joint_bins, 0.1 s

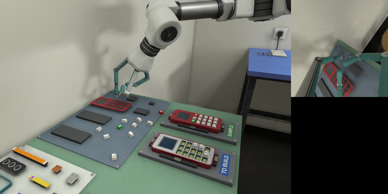R joints 87 24 -90 91 -126 61 51, 683 78 819, 55 25 -80, -73 -33 -60, 9, tips 0 0 200, 13 8 146, -14 8 146. Torso joints 276. Base. Camera 117 402 1105, 70 -57 -43, -63 -78 -1

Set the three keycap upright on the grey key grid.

129 128 127 133 127 130 132 13 128 128 128 128 128 128 128 128 128 128 128 128 128
